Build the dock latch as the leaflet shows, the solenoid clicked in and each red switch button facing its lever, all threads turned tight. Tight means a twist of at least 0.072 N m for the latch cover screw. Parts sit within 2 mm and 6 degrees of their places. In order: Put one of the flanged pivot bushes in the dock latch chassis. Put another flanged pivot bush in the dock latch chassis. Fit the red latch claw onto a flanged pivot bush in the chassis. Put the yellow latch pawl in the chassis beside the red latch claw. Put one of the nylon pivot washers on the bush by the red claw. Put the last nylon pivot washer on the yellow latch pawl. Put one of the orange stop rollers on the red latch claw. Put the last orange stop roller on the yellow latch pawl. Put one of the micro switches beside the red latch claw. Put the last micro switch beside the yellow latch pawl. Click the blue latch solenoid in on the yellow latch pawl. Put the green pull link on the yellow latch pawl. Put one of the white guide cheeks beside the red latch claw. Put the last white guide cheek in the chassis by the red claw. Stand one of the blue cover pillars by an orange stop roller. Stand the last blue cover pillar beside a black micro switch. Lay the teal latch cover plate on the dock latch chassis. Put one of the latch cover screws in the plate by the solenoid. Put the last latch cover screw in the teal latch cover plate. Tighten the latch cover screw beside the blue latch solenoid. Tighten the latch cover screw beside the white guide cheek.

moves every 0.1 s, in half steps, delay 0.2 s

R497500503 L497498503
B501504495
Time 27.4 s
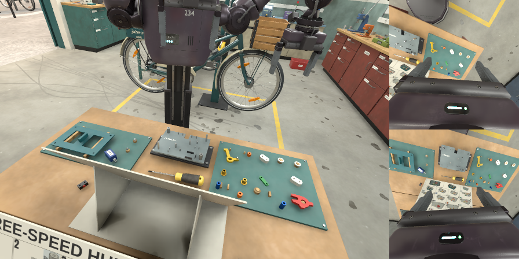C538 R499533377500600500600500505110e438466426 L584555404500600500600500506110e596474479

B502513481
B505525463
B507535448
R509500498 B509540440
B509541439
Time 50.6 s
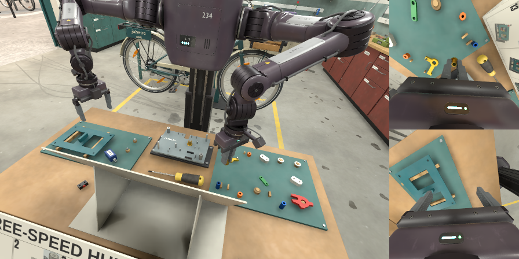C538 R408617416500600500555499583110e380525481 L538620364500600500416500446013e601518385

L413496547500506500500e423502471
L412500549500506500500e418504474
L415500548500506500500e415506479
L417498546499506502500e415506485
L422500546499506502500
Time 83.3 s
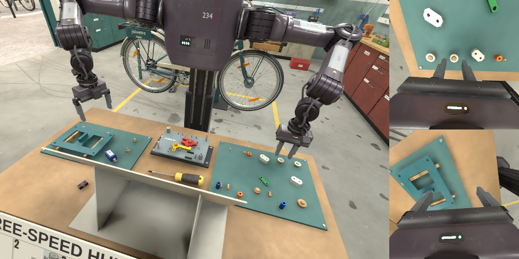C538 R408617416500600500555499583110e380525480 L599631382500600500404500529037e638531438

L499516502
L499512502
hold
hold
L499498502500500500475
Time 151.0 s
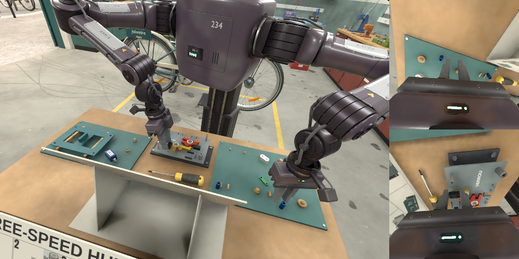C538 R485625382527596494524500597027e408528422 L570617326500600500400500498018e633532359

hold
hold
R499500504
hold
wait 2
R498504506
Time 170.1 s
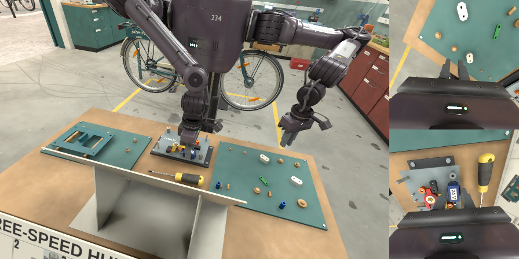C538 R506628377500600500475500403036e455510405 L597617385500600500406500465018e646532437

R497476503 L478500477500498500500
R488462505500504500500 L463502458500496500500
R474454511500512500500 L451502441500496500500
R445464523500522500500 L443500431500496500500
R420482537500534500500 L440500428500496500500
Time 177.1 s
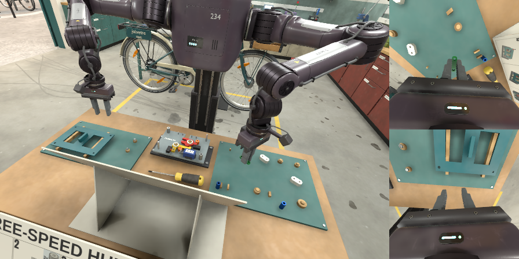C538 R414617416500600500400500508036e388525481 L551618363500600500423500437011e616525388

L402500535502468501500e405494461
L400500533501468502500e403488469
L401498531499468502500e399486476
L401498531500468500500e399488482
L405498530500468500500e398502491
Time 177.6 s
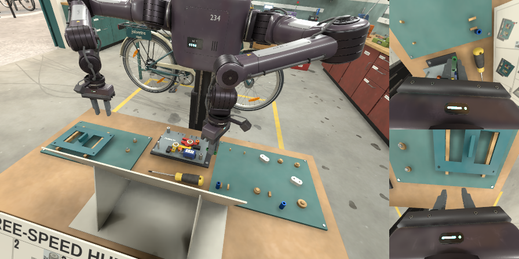C538 R414617416500600500400500508036e388526481 L523618371500600500445500416011e591522377

L416502529499472502500e418512496
L430506525499478502500e431516500
L458514515500486500500e454518501
L479522506500492500500e470518502
L494522505
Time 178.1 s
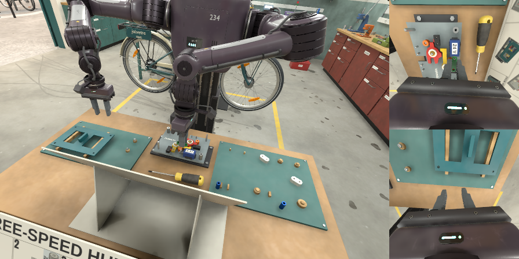C538 R414617417500600500400500508036e388526481 L498619379500600500470500405011e566522375

L501514502
L503506503499500502500
hold
L502498501
hold
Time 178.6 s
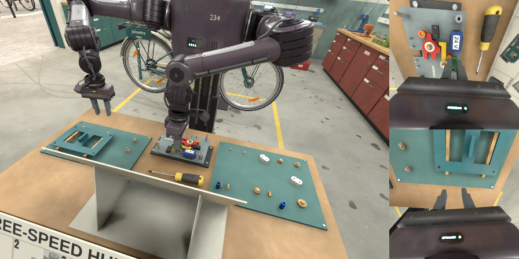C538 R414617416500600500400500508036e388526481 L495624380500600500473500404011e562525375

hold
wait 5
L504506501
L506510500500498500500
L506510500
L504508499
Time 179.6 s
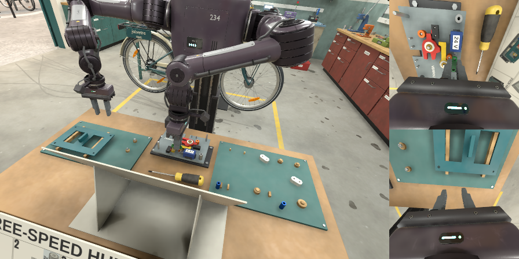C538 R414617417500600500400500508036e388526481 L495624380500600500473500404011e562526375

L502506501
L501504502
hold
hold
hold
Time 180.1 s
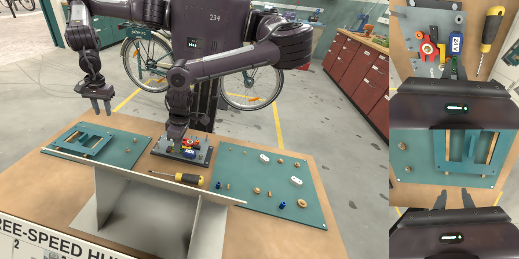C538 R414617416500600500400500508036e388526481 L495627379500600500474500403011e562527375

hold
hold
L504498501
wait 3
L504502501
L504506501500500500505
hold
hold
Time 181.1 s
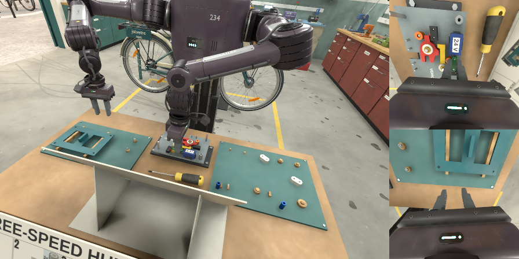C538 R414617417500600500400500508036e388526481 L495627379500600500474500403011e563527375

hold
hold
L501500502
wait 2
L501490502
L504478501500500500520
L515462500500502500500
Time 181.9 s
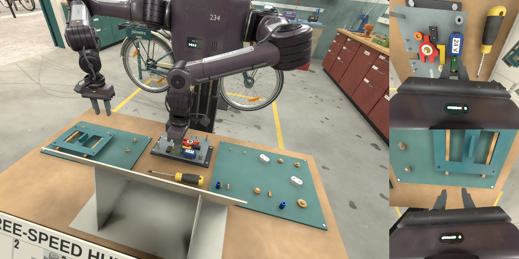C538 R414617416500600500400500508036e388526481 L495627379500600500474500403016e562528375

L530454503500506500500
L561466504500512500500
L591482504500518500500e581478501
L603494506499520502500e596478508
L605498506500522500500
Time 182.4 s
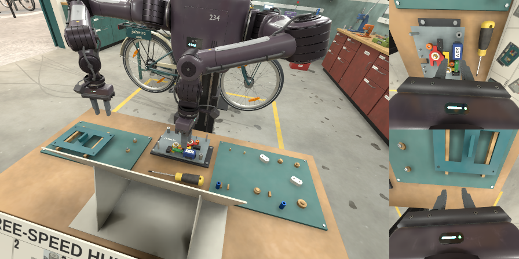C538 R414617417500600500400500508036e388526481 L505619380500600500468500405036e570523374

L605500506501522498500
L603498506500520500500
L603498506500520500500
L605500506501522498500
L605500504500522500500e590498556
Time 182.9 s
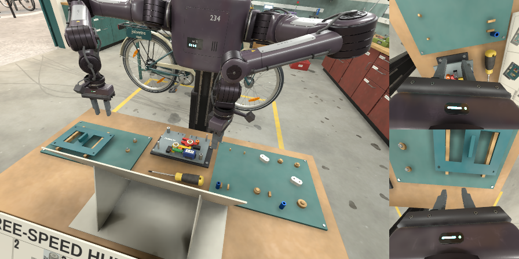C538 R414617416500600500400500508036e388527481 L533618381499600500449499414036e598519380

L605500504500520500500
L605500504500520500500
L605500506501522498500
L602500508501522498500
L596504506500520500500
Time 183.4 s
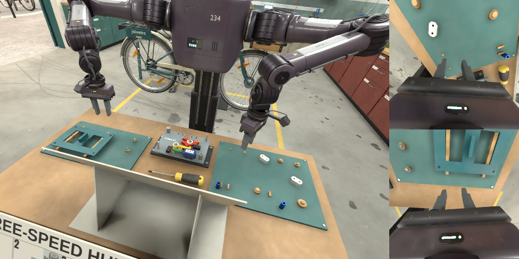C538 R414617416500600500400500508036e388527481 L562618382499600500433500426036e626520398

L576520504500516500500
L551536503499510498500
L527540502
L508536500500502500500
L499524502
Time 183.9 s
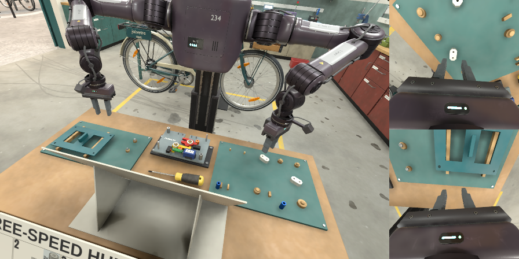C538 R415617417500600500400500508036e388526481 L582624383500600500423500437036e640528419

L499514502
hold
hold
hold
hold
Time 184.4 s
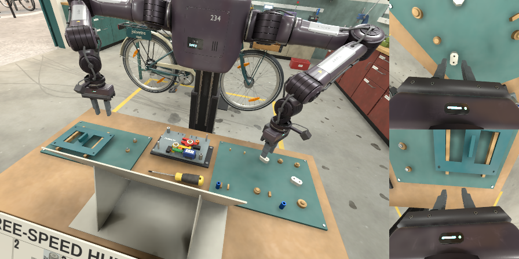C538 R414617417500600500400500508036e388527481 L583629383500600500422500437036e640529418

hold
hold
L498500501
hold
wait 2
Re497498495 L501510504e497508495
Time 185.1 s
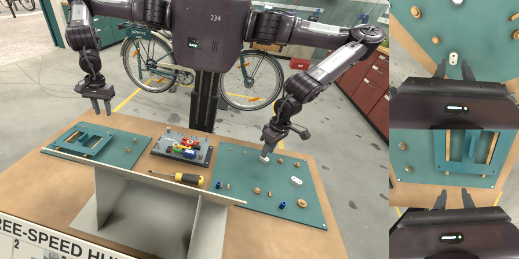C538 R414617416500600500400500508036e388526481 L582629383500600500422500437036e640529417

L500522506e496508493
L501528504e493506489
L500526500e493506488
L499520502e493506489
L499514502
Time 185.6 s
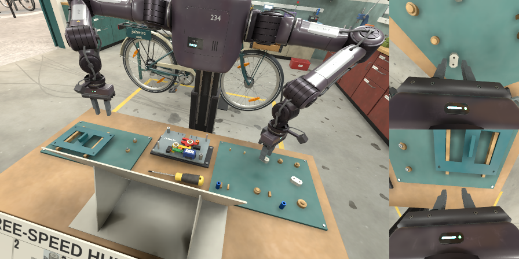C538 R414617416500600500400500508036e388526481 L582634384500600500422500437036e639530416

hold
hold
L501498502498500499480
hold
L499500502500500500500
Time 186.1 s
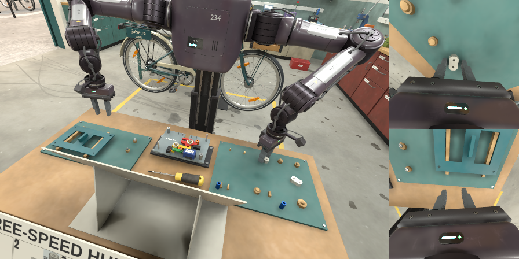C538 R414617416500600500400500508036e388526481 L582637384500600500422500437036e639531415

L500500500
hold
hold
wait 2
L501488502
L501472502
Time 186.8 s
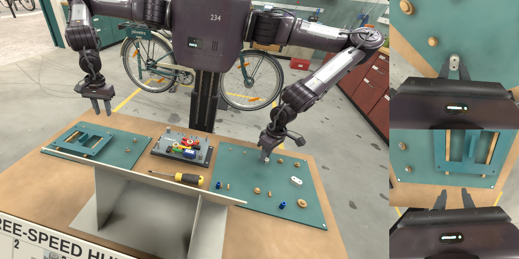C538 R414617416500600500400500508036e388526481 L582637383500600500422500437021e639531415

L501452502
L497434503
L484426506500496500500
L466432511500490500500
L435458520501482498500
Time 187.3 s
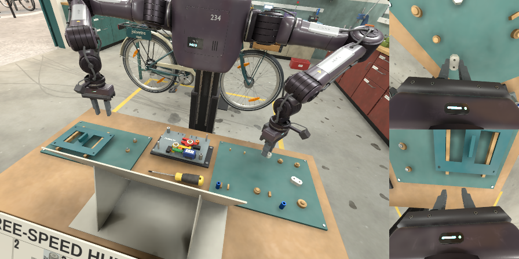C538 R414617416500600500400500508036e388526481 L582627384500600500422500437021e641530419

L408484529502476499500
L395496529502474501500e427480395
L393500531499472502500
L392500533499472502500
L394500535499472502500e383482411
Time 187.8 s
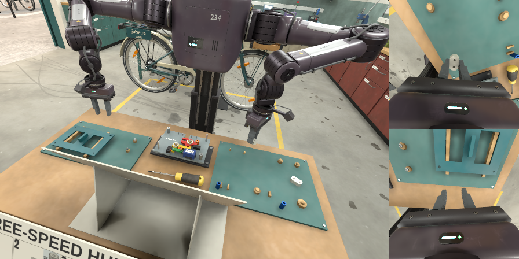C538 R414617416500600500400500508036e388526481 L562617389501600500434501424021e630526402

L394498533499472502500e375474423
L397496532502472501500e370472440
L397498532502472501500e369484455
L399502530500472500500e378500468
L410508529499476502500e395516481
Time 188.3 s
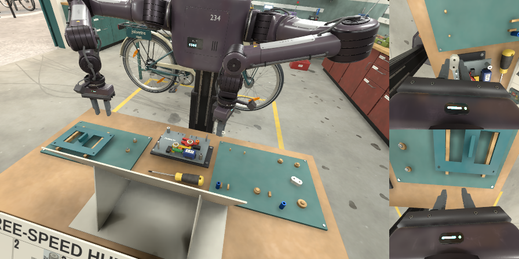C538 R414617416500600500400500508036e388526481 L532617397500600500457500410021e598521379

L426514524499480502500e417520490
L458526515499488502500e447522497
L488534507
L501530502
L502518501
